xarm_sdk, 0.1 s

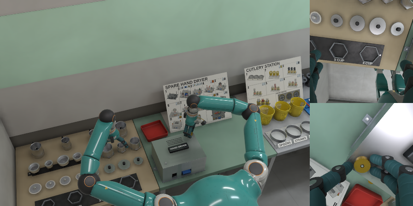R 503 -125 1001, 0 0 -100, -61 79 0, 27, tips 0 -23 145, 12 22 147, -12 21 146. L 484 328 1085, 0 0 -100, 0 -100 0, 126, tips 0 75 145, 12 -74 147, -12 -74 147. Base. Camera -549 521 2346, 68 -28 -68, -39 -92 -1
right.set_servo_cartesian([503.3, -125.2, 1000.7, 179.9, 0.1, -142.5])
right.set_gripper_position(185)
right.move_thumb(0.0, -22.7, 145.2)
right.move_index(11.5, 22.2, 147.1)
right.move_middle(-11.5, 21.5, 146.3)
left.set_servo_cartesian([484.3, 327.6, 1085.3, 180.0, 0.0, 0.0])
left.set_gripper_position(850)
left.move_thumb(0.0, 75.1, 145.4)
left.move_index(11.5, -74.0, 146.6)
left.move_middle(-11.5, -74.0, 146.6)
base.move(0.0, 0.0, 0.0)

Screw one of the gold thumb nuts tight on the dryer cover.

right.set_servo_cartesian([503.9, -124.5, 999.7, 180.4, 0.1, -116.0])
right.set_gripper_position(186)
right.move_thumb(0.0, -22.5, 145.2)
right.move_index(11.5, 22.8, 147.1)
right.move_middle(-11.5, 21.6, 146.2)
left.set_servo_cartesian([484.4, 327.8, 1085.2, 180.0, 0.0, 0.0])
